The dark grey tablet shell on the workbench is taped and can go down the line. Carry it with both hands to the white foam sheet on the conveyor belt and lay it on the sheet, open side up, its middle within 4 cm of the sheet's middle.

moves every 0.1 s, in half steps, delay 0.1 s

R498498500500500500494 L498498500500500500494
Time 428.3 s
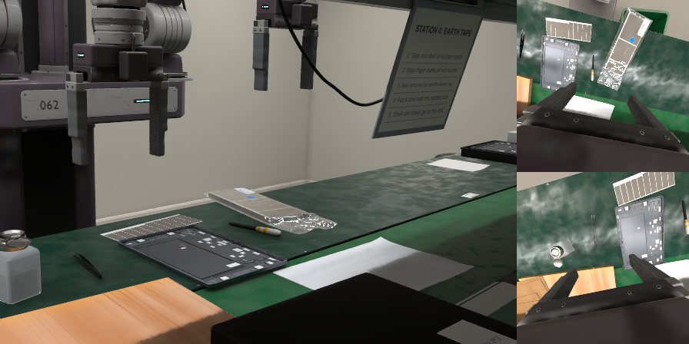C511 R453538455500600500571500570110e413434490 L512517524500600500571500570110e468425564

R502502502498496498500 L494504499500496498500
R510506500497488496482 L486512498497488496482
R520512501495478493500 L475520494495478495500
R528516500493470491489 L466528491493470495489
R530520499492466489500 L462532490493466493500
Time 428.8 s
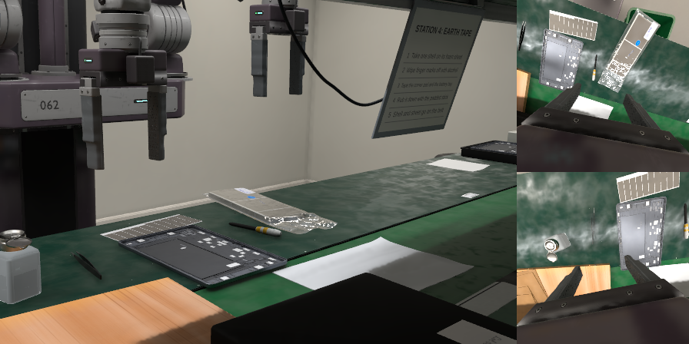C511 R457540455503600497563500578082e414435490 L508520523502600498563500578081e466424564

R532520499492466489488 L460534488495466491488
R533520501492466487500 L459534486495466491500
R533522501494464487489 L459536486495464491489
R533522501496464486500 L459536486495464491500
R535522501496466486488 L457538486495466491488
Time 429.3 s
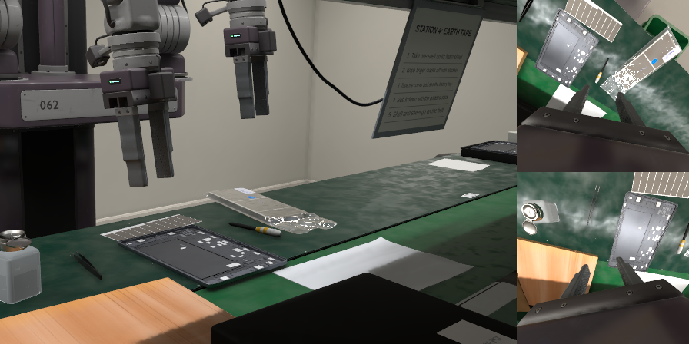C511 R465546455515599494534500594058e417437489 L498530519512599496535500594058e461423563

R533522503496466486500 L457538486497466492500
R533522503498466486489 L457538486497464492489
R533522503498464486500 L455538487498464490500
R535522503500464484488 L455540485498464490488
R533522503500466484500 L453542485498464490500
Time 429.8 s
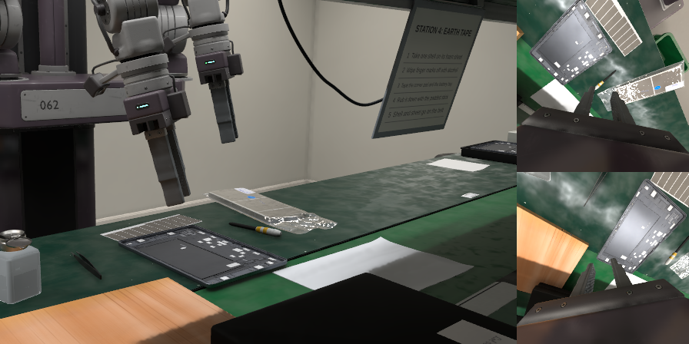C511 R474552455526596498506500600035e420442485 L488540516521598499507499600035e458425556

R531524505500466486494 L453542485499464492494
R533524507502464486500 L453542485501464492500
R533524507504464485500 L453542485501464492500
R531524505504464485500 L451544483500464490500
R531524505504464487500 L451544483503464491500
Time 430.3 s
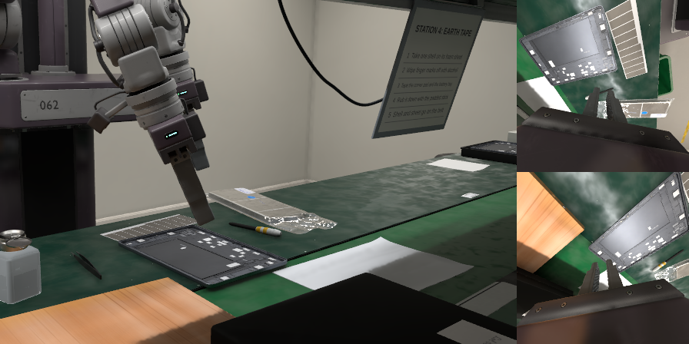C511 R483559456537592510474500597017e424451479 L476551511529595508475499597017e451433541

R531526507504464487500 L449546484503464491500
R531526507506466487500 L449546484503466491500
R531526507506466487500 L449546482503466493500
R530526508506466489500 L449546482505466493500
R525524506506470489500 L453542483505468493500
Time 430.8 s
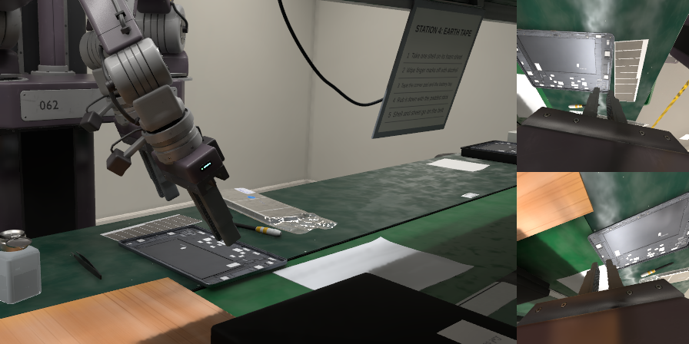C511 R492567458541586530442500581017e428466472 L462565506533592523442500582017e442448527

R521520505507476491500 L462534488503476495500
R513510504503486495500 L475522494502486498500
R505502505502494498500 L490508498500494500500
hold
R500498502
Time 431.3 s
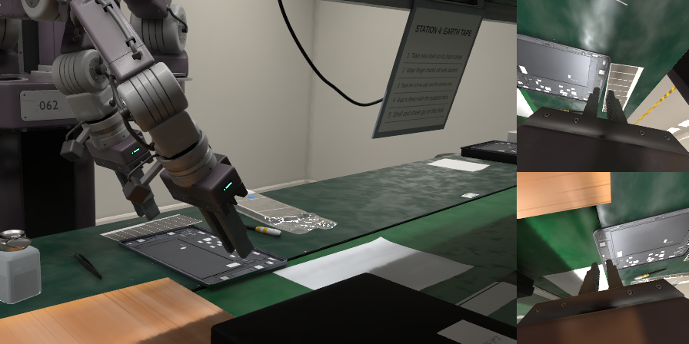C511 R496571458540583540430500571017e430481470 L455571503532590531430500572017e437460520

hold
hold
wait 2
R499496504 L501498504
hold
L501498504
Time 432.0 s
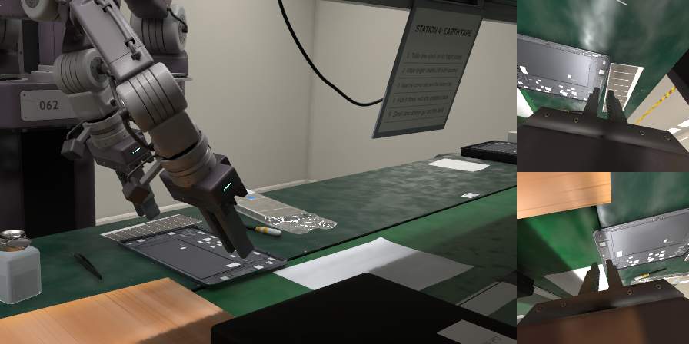C511 R496571458540583539430500572017e430481470 L455571503532590531430500572017e438459521

R501498504
hold
R500502502 L500502502
R498518502500500498500 L500520502500500498500
R498534502502500498500 L498536502502498498500
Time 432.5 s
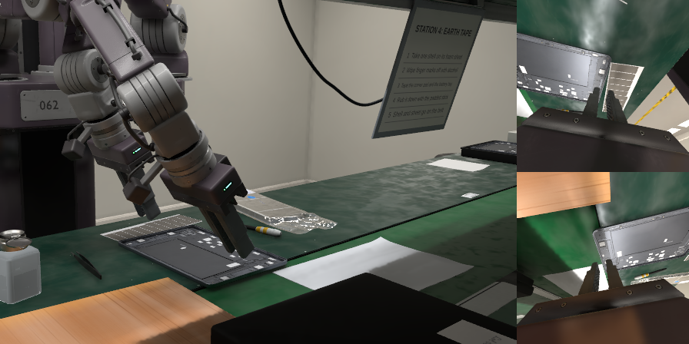C511 R496571459540583539430500572017e430481470 L455572503532590531430500572017e438459521

R498536500 L498536502
R500528500 L500526502
R500518502 L500518502
R501512504 L498512502
L498506502
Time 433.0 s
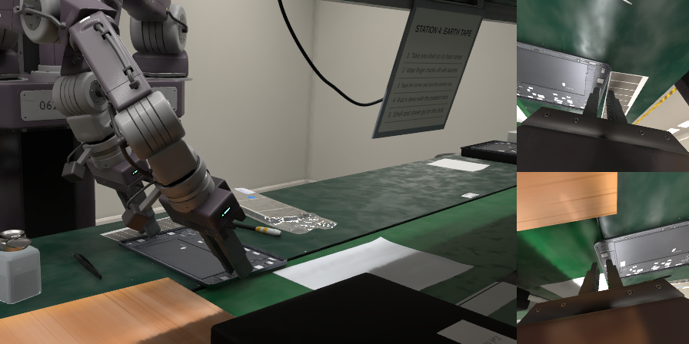C511 R496579458541582540430500572017e430488469 L455580503532589532430500571017e437466518

hold
R498498500500500500483 L500500502500500500483
hold
hold
R499498504
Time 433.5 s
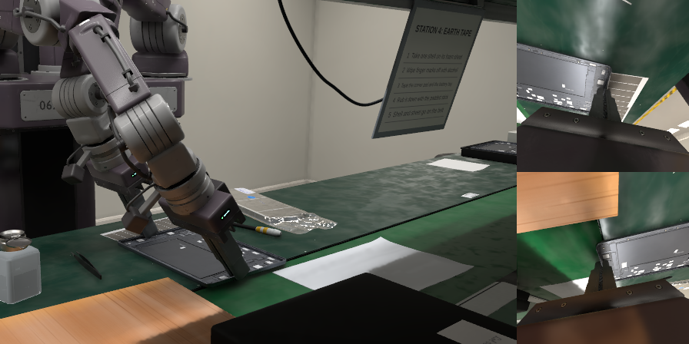C511 R496580458541582540430500572003e430489469 L455580503532589532430500571003e437467517

hold
R499490504 L500492502
R499480504 L500480502
R505466503 L506466501
R510456502 L512456500
R510462502 L514462500
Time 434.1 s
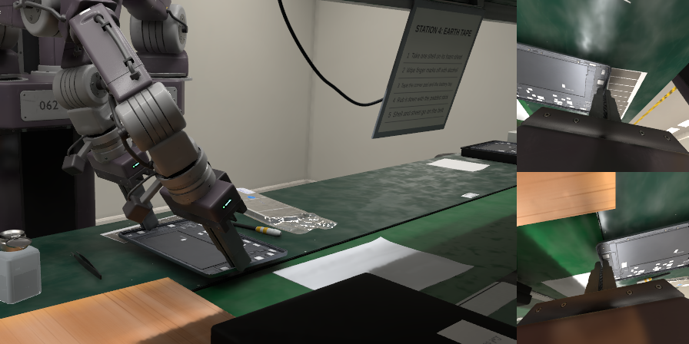C511 R497575458541582540430500572004e430486469 L455575503532589532430500571003e437464519

R507480503
R501494504
hold
hold
R500498500500502500500 L509498503500504500500
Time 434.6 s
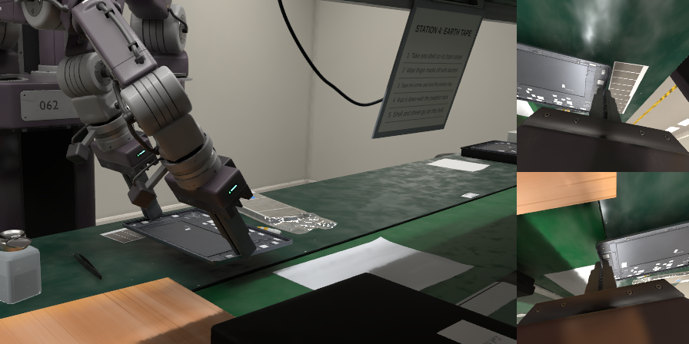C511 R498571458541582540430500572004e430484470 L457572503532589532430500571003e439460520

R505498493500508500500 L523496505498510500500
R510496484500516500500 L539494504498516500500
R513492478498522500500 L554490506498522500500
R514486474498528502500 L564486506498528500500
R512480474499532504500 L570482505498532500500
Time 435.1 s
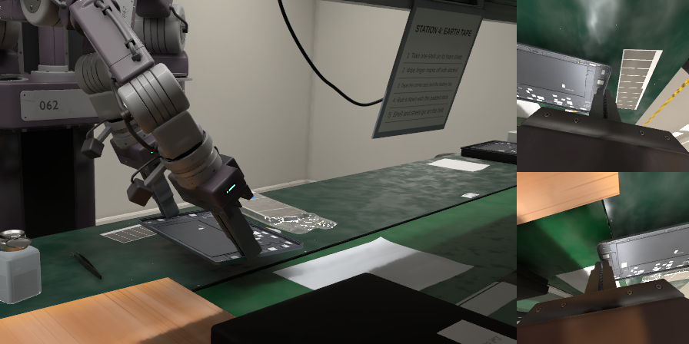C511 R500570454546582534440500580004e430482469 L466571504535590527440499580003e442457521

R510476474497534505500 L574478505498534502500
R506476475497534505500 L574476505496534503500
R505476479499534504500 L575476503496534503500
R505476481499534504500 L575476503498534502500
R503478483499536506500 L577478500498534502500
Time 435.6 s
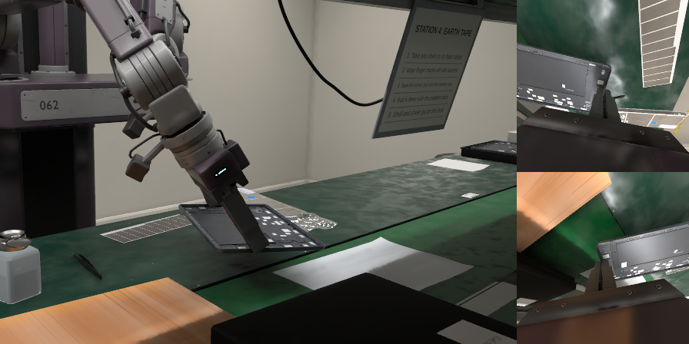C511 R503565446551584517468500595004e429473471 L485566505538592513468500595003e453448527

R502482488499536506500 L577482498498534502500
R503486491499534504500 L576486496500534502500
R503490493498534502500 L578488494500534500500
R503494495500534502500 L578494492498534498500
R502500500500534502500 L578500492498534498500
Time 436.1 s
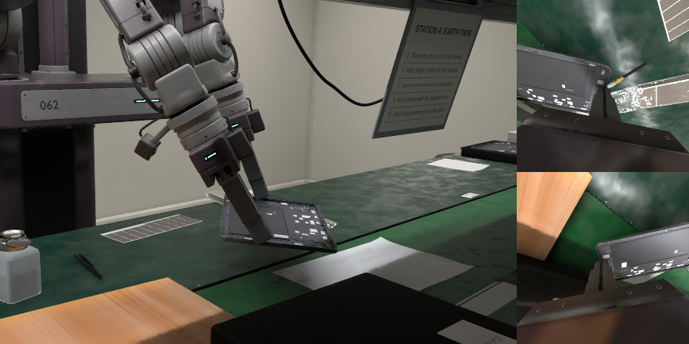C511 R504562443551586500500500600004e430465476 L506562504537593500500499600003e466444533

R505504503500534500500 L576504492500532498500
R505508507500534500500 L576508492500532498500
R505512509500530500500 L571510491500530498500
R508514513500528500500 L568512492498528498500
R508516513500526500500 L564514492498526498500
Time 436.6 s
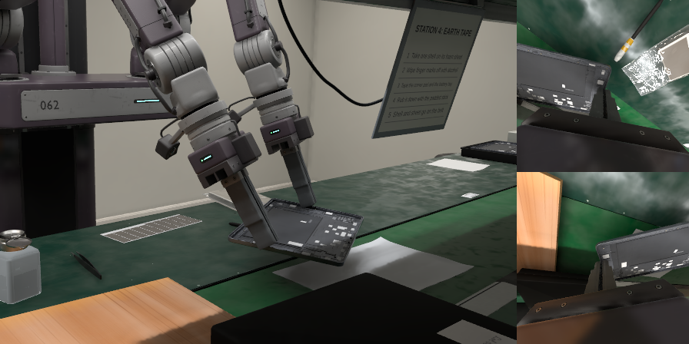C511 R506564444548586485530500595004e433463481 L526565501535593489530500595003e479448537

R508518515500524500500 L559516491500524498500
R510520515502522500500 L554516494500520498500
R513518516502520500500 L550514494500518498500
R513516516500518500500 L548514495500518498500
R513516518500516500500 L544514497500518498500
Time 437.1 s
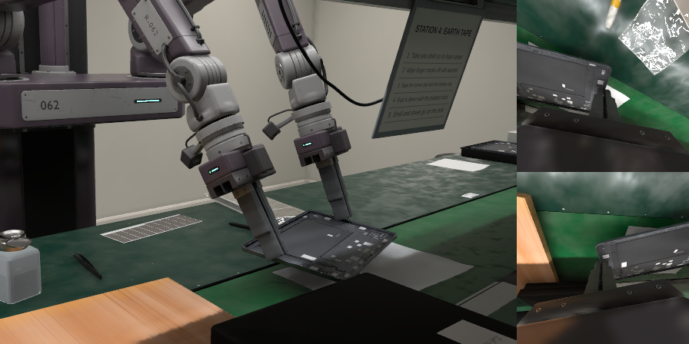C511 R509569447544586475549500587004e438466486 L540570500532593483548500588003e489456540

R513516518500514500500 L540514500497516496500
R513516518500514498500 L538514500497514494500
R511516519497512496500 L536514500497512494500
R511514519497512494500 L533512503495510495500
R513512520495510493500 L533510505495510493500
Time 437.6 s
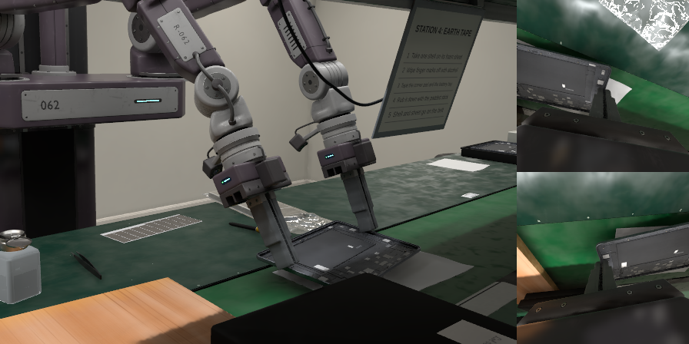C511 R514574452542585469559500581004e442471491 L551575499532592477560500580003e496463542

R513512520495510493500 L533510505495510493500
R518512522497510494500 L534510509495508493500
R519510521497508496500 L534510511495508495500
R518510522497506496500 L532510511497506496500
R515508516500504498500 L524508509500504498500
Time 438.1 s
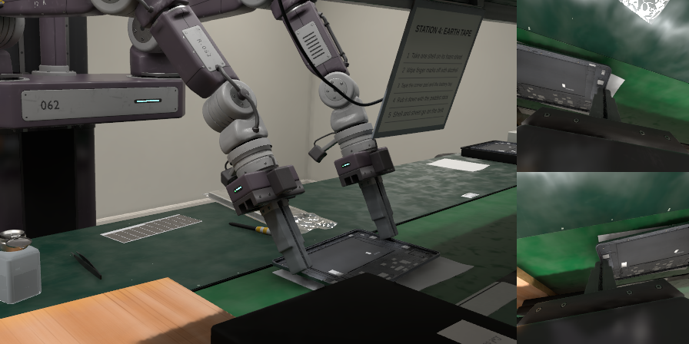C511 R519578457543582462566500575004e446477497 L560578501533589470566500575003e502469546

R507506509 L513506506500502498500
R501506504 L505506503
R496504503 L500502502
hold
hold
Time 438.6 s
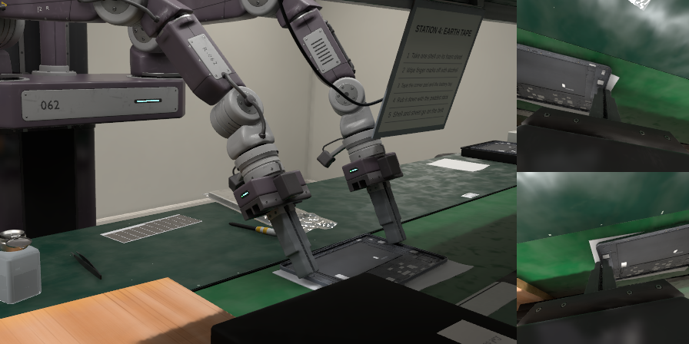C511 R521580459543582462567500574004e447481499 L563580502533589469567500574003e504473547

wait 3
L496498501
L494498501
hold
hold
R496498501500500500514 L496498501500500500514
hold
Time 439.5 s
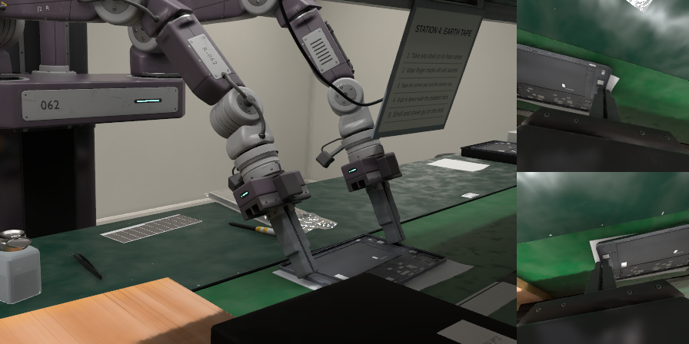C511 R521580459543582461567500574004e447481499 L563580502534589470567500574003e504472547

hold
hold
hold
R491492505 L491492507
R482484515500500500537 L484484515500500500537
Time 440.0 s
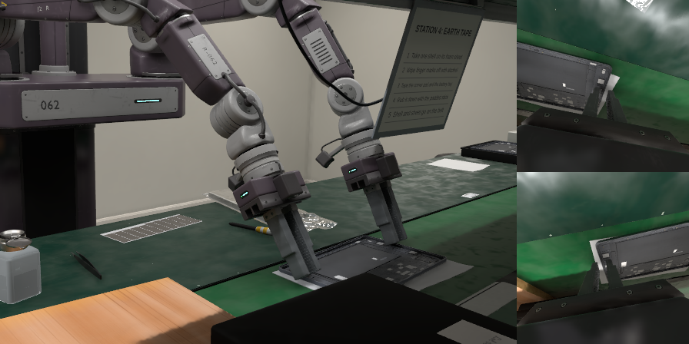C511 R521580459542582461567500574018e447481499 L563580502534589470567500574017e504472547

R470472527503500504500 L470472527503500504500
R455462539507500507540 L453460540507500507540
R443454549509500509540 L443452549509500509540
R434448555510502511526 L436448556510500511526
R437452552510502511500 L440450554510500511500
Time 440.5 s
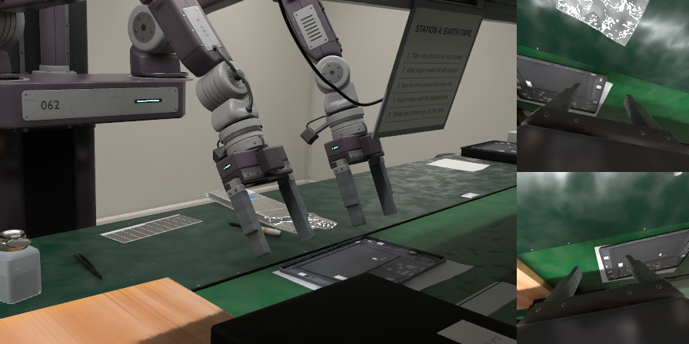C511 R511571468539585465567500574108e444467502 L553571511529592474567500574107e500460550

R446460545507500509500 L450458546507500509500
R464474528505500507500 L466474530505500507500
R482490513 L484488513
hold
hold
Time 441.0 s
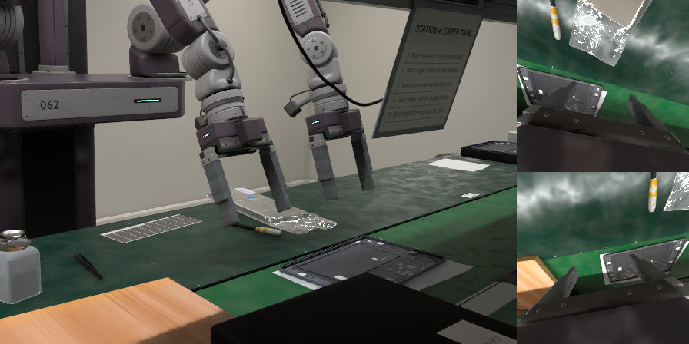C511 R503563476534589469568500574110e439454506 L544564519524594478567500574109e495448554

hold
hold
R496496499
R494496499
R494498499
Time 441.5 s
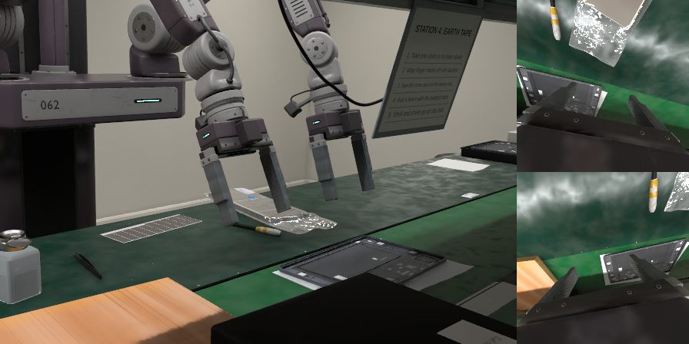C511 R502563476533589469568500574110e439454506 L544564519524595478567500574109e495448554

hold
hold
hold
hold
hold
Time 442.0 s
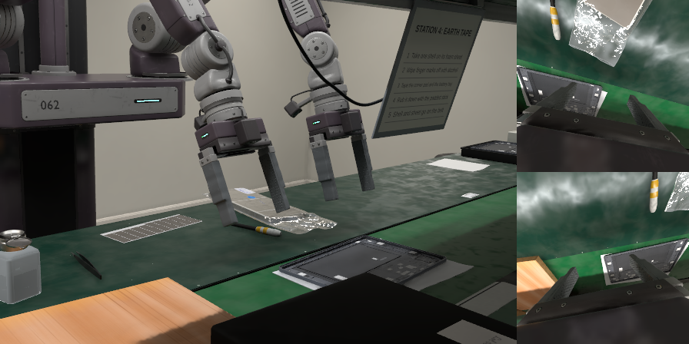C511 R502563475533589469568500574110e439454506 L544564519524595478567500574109e495448554

hold
hold
hold
hold
hold
